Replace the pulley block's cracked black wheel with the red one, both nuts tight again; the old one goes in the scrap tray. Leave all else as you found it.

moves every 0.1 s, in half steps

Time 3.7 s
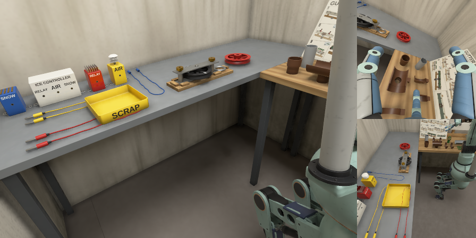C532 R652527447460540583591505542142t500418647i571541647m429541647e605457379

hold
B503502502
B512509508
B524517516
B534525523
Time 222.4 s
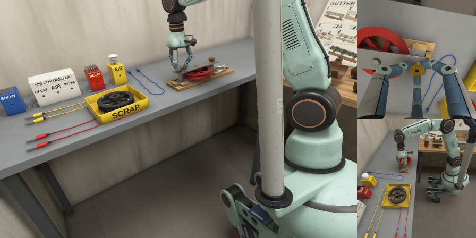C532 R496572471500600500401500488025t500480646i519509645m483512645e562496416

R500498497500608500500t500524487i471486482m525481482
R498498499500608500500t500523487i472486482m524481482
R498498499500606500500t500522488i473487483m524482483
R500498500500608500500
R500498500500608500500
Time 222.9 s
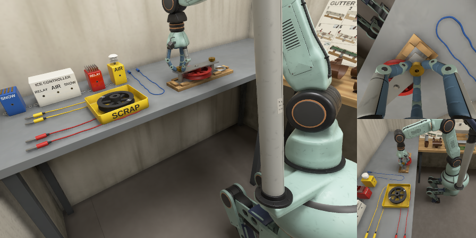C532 R496572471500600500431500572025t500480646i519510645m483511645e562496416

R500498500500608500500
R500498500500606500500
R500498500500606500500i473488484m523482484
R500498500500608500500
R500498500500604500500
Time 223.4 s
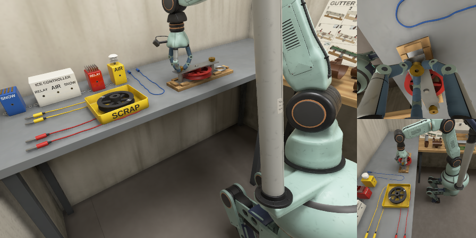C532 R496573471500600500534500594025t500480646i519510645m483511645e562496416

R500498500500584500500
R502498501500564500500
R502498501501556498500
R500498500501550498500
R502498501500530500500
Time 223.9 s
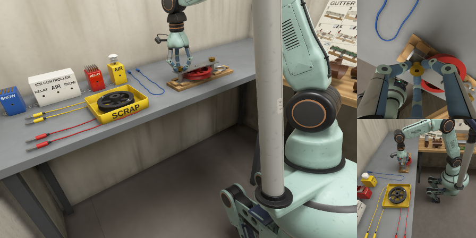C532 R496573471500600500577500563025t500481646i519509645m483512645e562496416

R502498501500510500500i472491484m521481484
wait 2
Rt500517492i479492489m516484489
Rt500506498i492498497m506494497
Rt500499500i501501500m499500500
Rt500497500i502502500m497502500
Rt500496499i504503500m496502500
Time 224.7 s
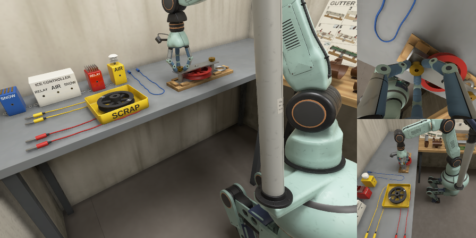C532 R496572471500600500580500560029t500478647i521509646m482513646e562496416

Rt500488499i510508500m489505500
Rt500488500i507506501m490503501
Rt500493501i504505501
R500496500
R500476500
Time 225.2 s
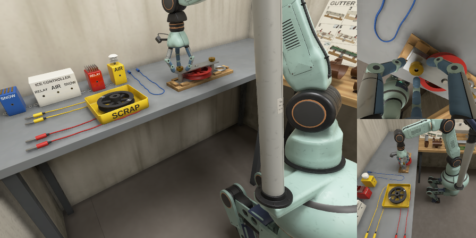C532 R496572471500600500580500560051t500466647i529516646m471517646e562496416

R502452501502500501500
R513432506507504507500
R524422512515508513500
R533432519523510519500
R540448523525512523500
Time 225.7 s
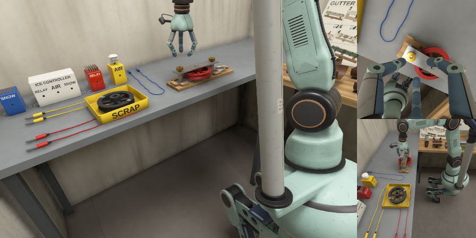C532 R499556473493599509582501557051t500466647i529517646m471517646e571491410

R540458523524512525500
R537462521524510522500
R528470515517508517500
R519480511512506511500
R507490507507504505500
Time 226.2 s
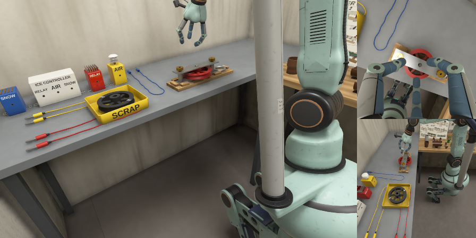C532 R508546479475592530587507549051t500466647i529517646m471517646e584486398

hold
R500500500
hold
hold
hold
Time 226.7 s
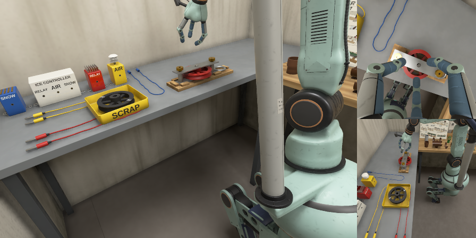C532 R509545480475592531587507549051t500466647i529517646m471517646e584486398

hold
hold
hold
hold
hold
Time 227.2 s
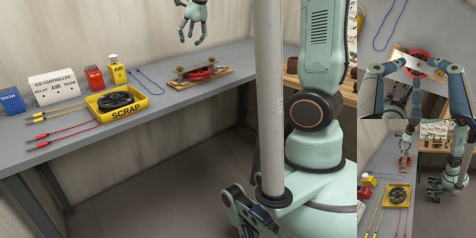C532 R509545480475592531587507549051t500466647i529517646m471517646e584486398

done
